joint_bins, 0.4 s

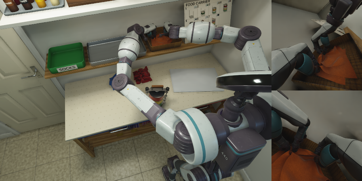R joints 116 26 -104 85 37 -70 88, 939 -74 1212, 42 -11 -90, 88 -22 43, 0, tips 22 53 150, 31 71 154, 6 68 152. L joints 92 28 -61 63 106 -50 -41, 938 34 1211, 23 -41 -88, -43 77 -47, 0, tips 19 -47 154, 27 -65 155, 6 -63 154. Torso joints 530. Base. Camera -137 478 2036, 56 -14 -81, -27 -96 -2

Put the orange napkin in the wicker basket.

127 127 128 126 128 129 127 0 128 128 128 128 128 128 128 128 128 128 127 129 125 129 127 126 0 128 128 128 128 128 128 128 128 128 128 128 128 128
